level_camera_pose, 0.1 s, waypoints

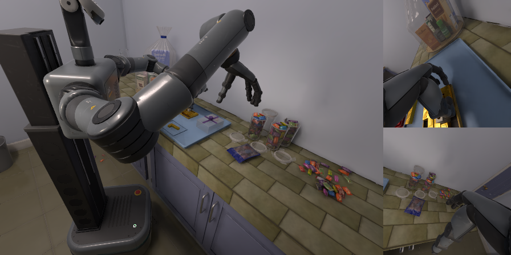R 169 226 547, 1 100 0, 98 -1 18, 96, tips 17 -11 123, 29 104 124, 6 105 125, -18 105 121. L 9 569 1148, 0 100 0, 79 0 -61, 17, tips 17 -23 108, 26 -68 109, 6 -44 64, -14 -43 57. Base. Camera 1345, 4 54 84, 100 -8 0
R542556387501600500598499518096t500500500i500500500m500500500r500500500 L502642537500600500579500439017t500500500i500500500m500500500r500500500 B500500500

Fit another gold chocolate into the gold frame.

R542556387500600500598500518096t500500501m500499500 Lt500501500i500499500m500500501r500500501 B500500501
